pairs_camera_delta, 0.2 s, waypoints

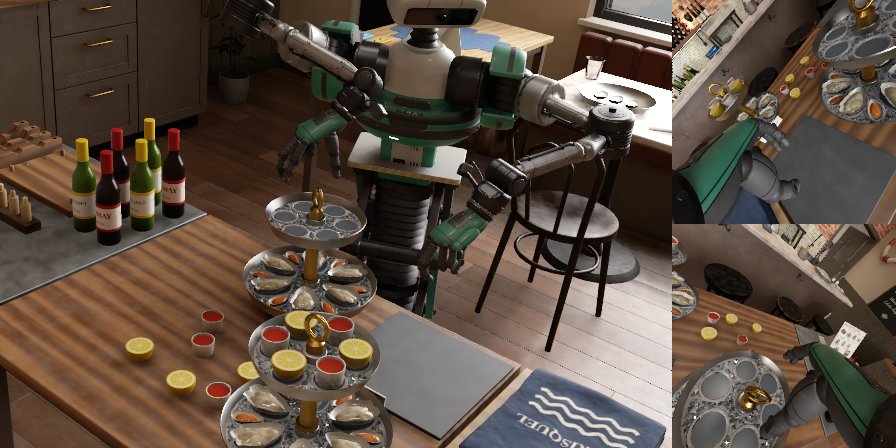R -52 -103 1770, -14 89 44, -92 5 -40, 96, tips 15 -11 123, 23 105 125, 6 106 125, -10 40 66, -22 39 60. L 206 92 1677, -9 88 47, 88 -16 45, 50, tips 15 -14 125, 24 -79 125, 6 -79 125, -10 -40 66, -21 -39 60. Base. Camera 1061, 9 -88 -46

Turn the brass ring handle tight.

R: position x=+2 y=+1 z=-1 grip=-19 thumb thumb_x=+0 thumb_y=+14 thumb_z=+1 index index_x=+0 index_y=-14 index_z=+1 middle middle_x=+0 middle_y=-12 middle_z=+0 ring ring_x=+0 ring_y=+0 ring_z=+0 little little_x=-1 little_y=+0 little_z=+0 | L: position x=+0 y=+0 z=+0 rotation rx=-0.3 ry=+0.0 rz=+0.2 grip=+1 thumb thumb_x=+0 thumb_y=+0 thumb_z=-1 index index_x=+0 index_y=+1 index_z=+0 middle middle_x=+0 middle_y=+1 middle_z=+0 ring ring_x=+0 ring_y=+1 ring_z=-1 little little_x=+0 little_y=+0 little_z=+0 | base forward=+0 left=+0 turn_left=+0.0
